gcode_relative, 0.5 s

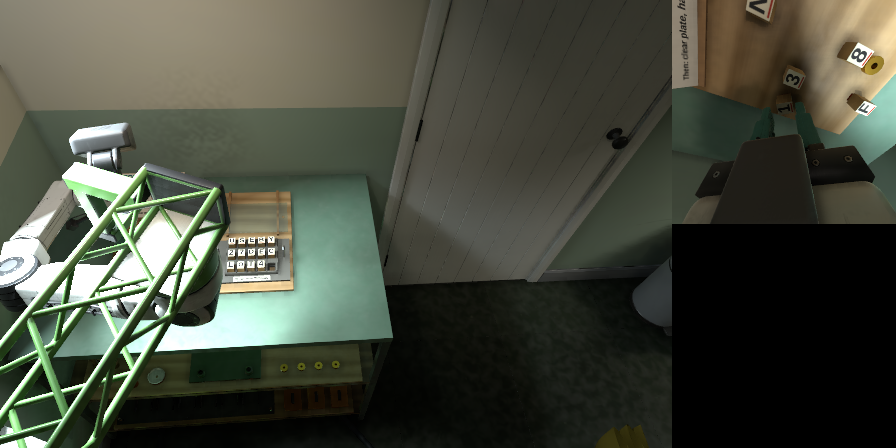R 574 437 73, 0 0 -100, -57 -82 0, 33. Base. Camera -30 -364 1266, 59 14 -79, 31 -95 6

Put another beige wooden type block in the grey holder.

G91 G1 X-0.8 Y-0.9 Z-19.9
